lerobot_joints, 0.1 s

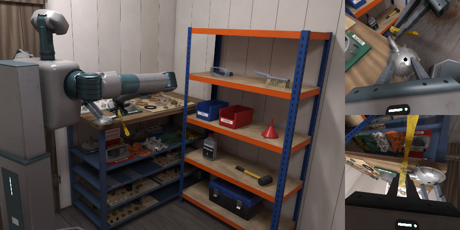R joints 90 22 -113 118 -158 52 68, 623 75 929, 60 51 -62, -77 59 -26, 21. L joints 103 58 -129 122 -106 22 8, 562 187 906, 32 -57 -75, -88 -48 -1, 58. Torso joints 709. Base. Camera -823 -1152 1470, 84 47 -28, 50 -86 4
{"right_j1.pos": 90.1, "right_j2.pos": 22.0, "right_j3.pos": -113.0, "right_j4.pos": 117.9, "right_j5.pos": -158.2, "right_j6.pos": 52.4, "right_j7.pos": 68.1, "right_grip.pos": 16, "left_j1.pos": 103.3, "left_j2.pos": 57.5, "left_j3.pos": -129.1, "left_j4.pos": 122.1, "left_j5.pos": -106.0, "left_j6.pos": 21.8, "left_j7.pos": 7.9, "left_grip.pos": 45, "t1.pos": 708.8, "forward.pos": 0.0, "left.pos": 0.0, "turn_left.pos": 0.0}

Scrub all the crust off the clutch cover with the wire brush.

{"right_j1.pos": 86.1, "right_j2.pos": 24.3, "right_j3.pos": -111.2, "right_j4.pos": 118.4, "right_j5.pos": -164.5, "right_j6.pos": 51.2, "right_j7.pos": 67.9, "right_grip.pos": 0, "left_j1.pos": 102.3, "left_j2.pos": 56.4, "left_j3.pos": -129.8, "left_j4.pos": 120.8, "left_j5.pos": -104.8, "left_j6.pos": 21.4, "left_j7.pos": 7.4, "left_grip.pos": 45, "t1.pos": 709.3, "forward.pos": 0.0, "left.pos": 0.0, "turn_left.pos": 0.0}
